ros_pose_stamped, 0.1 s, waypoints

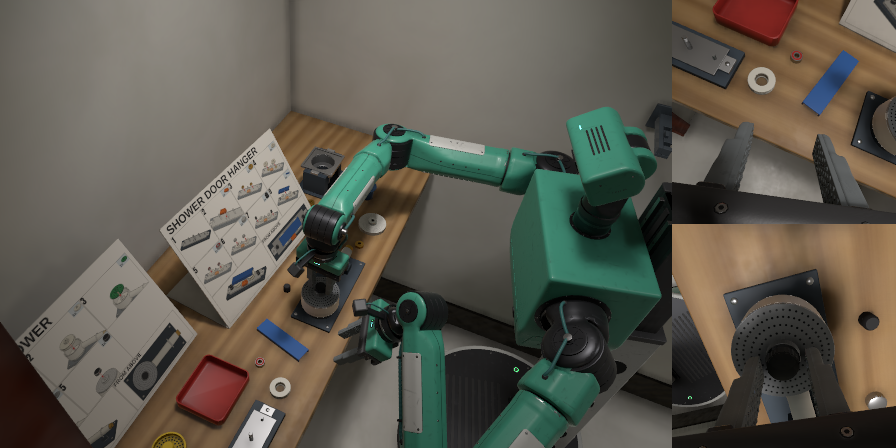R 585 69 93, 1 0 -100, 95 -31 1, 36. L 504 260 160, 63 1 -77, 2 -100 0, 50. Camera 471 818 1100, 8 -68 -72, -98 -17 5
right_pose: {position: {x: 0.5853, y: 0.0695, z: 0.0927}, orientation: {x: 0.810, y: 0.586, z: 0.002, w: 0.004}}
right_gripper: {position: 0.0356}
left_pose: {position: {x: 0.5044, y: 0.2603, z: 0.1599}, orientation: {x: -0.942, y: -0.008, z: -0.336, w: 0.001}}
left_gripper: {position: 0.0500}

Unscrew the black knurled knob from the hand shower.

right_pose: {position: {x: 0.5849, y: 0.0691, z: 0.0925}, orientation: {x: 0.883, y: 0.470, z: 0.003, w: 0.002}}
left_pose: {position: {x: 0.5042, y: 0.2603, z: 0.1600}, orientation: {x: -0.942, y: -0.008, z: -0.336, w: 0.001}}
